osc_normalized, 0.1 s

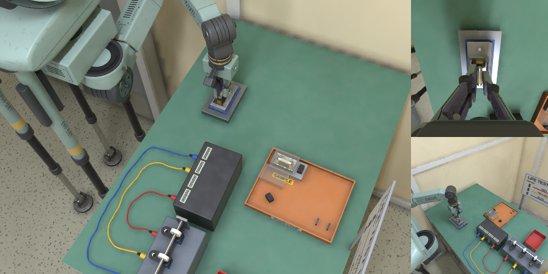R 515 140 73, 0 0 -100, 100 -1 0, 9. Base. Camera 870 -547 1118, -27 43 -86, 90 43 -7

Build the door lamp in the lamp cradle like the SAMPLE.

[0.000, -0.002, -0.006, 0.000, 0.000, 0.000, 0.86, 0.000, 0.000, 0.000]
